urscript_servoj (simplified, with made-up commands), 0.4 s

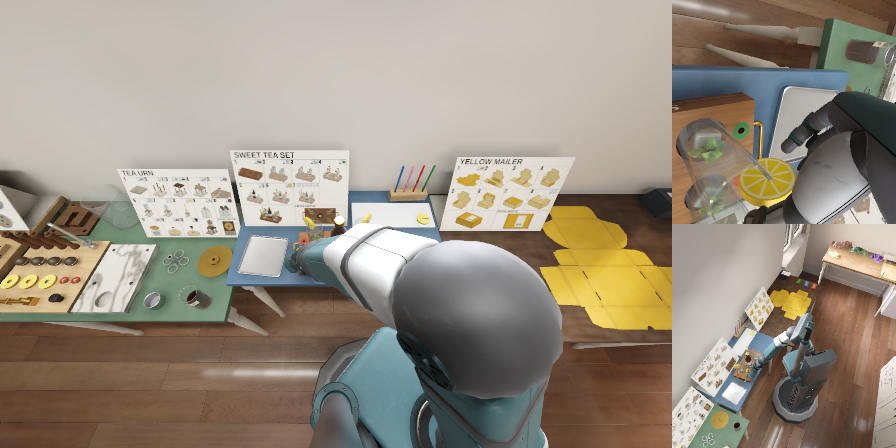R joints -85 26 123 -3 -94, 144 510 140, 64 42 -64, -77 36 -53, 42, tips 15 8 125, 15 86 125, 6 43 74. Torso joints 674. Base. Head 44 57. Camera -10 222 792, 38 38 -84, 70 -71 0
servoj([-1.4758, 0.4504, 2.1503, -0.0511, -1.6464])
rq_move(145)
set_thumb([0.015, 0.008, 0.125])
set_index([0.015, 0.086, 0.125])
set_middle([0.006, 0.043, 0.074])
set_torso([0.674])
set_base([0.000, 0.000, 0.0000])
set_head([0.7753, 1.0032])

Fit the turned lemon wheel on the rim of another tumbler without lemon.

servoj([-1.4700, 0.4848, 2.0046, 0.2171, -1.4906])
rq_move(144)
set_base([0.000, 0.000, -0.0001])
